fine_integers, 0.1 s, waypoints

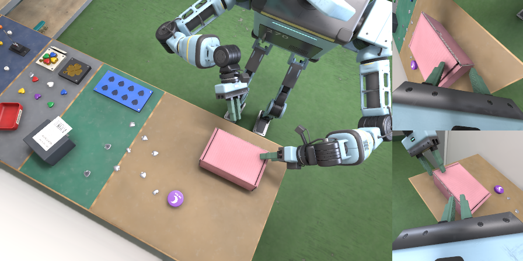R 542 -57 151, 63 52 -57, 77 -50 39, 13. L 593 113 74, 13 -63 -76, -44 66 -62, 59. Base. Camera 994 -30 1003, -37 -13 -92, -44 89 5
54171,-5677,15106,-22406,-15230,-14011,1288,59303,11306,7361,7247,-28230,10661,5898,0,0,0

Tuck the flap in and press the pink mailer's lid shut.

54159,-5992,15395,-22409,-15230,-13997,1288,59200,11312,6683,7458,-28172,10601,5858,-36,49,-5
